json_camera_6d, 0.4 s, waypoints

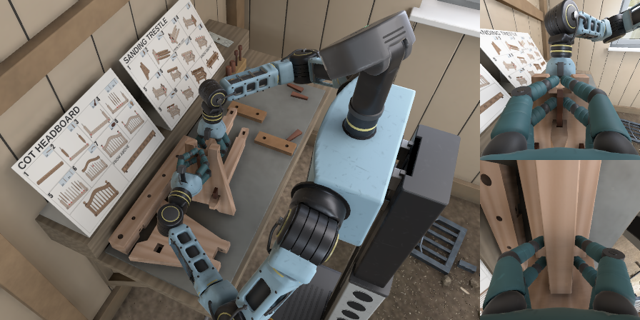R -92 -23 1327, -6 76 65, 96 23 -17, 36, tips 18 -26 131, 19 27 131, -19 27 131, -19 -27 131. L -120 -8 1184, 26 -74 62, 97 20 -16, 0, tips 19 8 131, 19 -8 131, -19 -10 128, -19 10 128. Base. Camera 1201, 0 -60 -80
{"right": {"position": [-0.092, -0.023, 1.327], "rotation": [0.277, -0.608, 0.744, 0.959, 0.227, -0.171], "gripper": 0.036, "thumb": [0.018, -0.026, 0.131], "index": [0.019, 0.027, 0.131], "middle": [-0.019, 0.027, 0.131], "ring": [-0.019, -0.027, 0.131]}, "left": {"position": [-0.120, -0.008, 1.184], "rotation": [0.008, -0.644, -0.765, 0.965, 0.204, -0.163], "gripper": 0.000, "thumb": [0.019, 0.008, 0.131], "index": [0.019, -0.008, 0.131], "middle": [-0.019, -0.010, 0.128], "ring": [-0.019, 0.010, 0.128]}, "base": [0.000, 0.000, 0.000]}

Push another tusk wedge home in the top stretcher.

{"right": {"position": [-0.092, -0.023, 1.327], "rotation": [0.277, -0.608, 0.744, 0.959, 0.227, -0.171], "gripper": 0.014, "thumb": [0.018, 0.007, 0.116], "index": [0.019, -0.019, 0.105], "middle": [-0.019, -0.019, 0.105], "ring": [-0.019, 0.020, 0.105]}, "left": {"position": [-0.120, -0.009, 1.184], "rotation": [0.007, -0.643, -0.765, 0.965, 0.204, -0.163], "gripper": 0.000, "thumb": [0.019, 0.008, 0.131], "index": [0.019, -0.008, 0.132], "middle": [-0.019, 0.005, 0.120], "ring": [-0.019, -0.005, 0.121]}, "base": [0.000, 0.000, 0.000]}
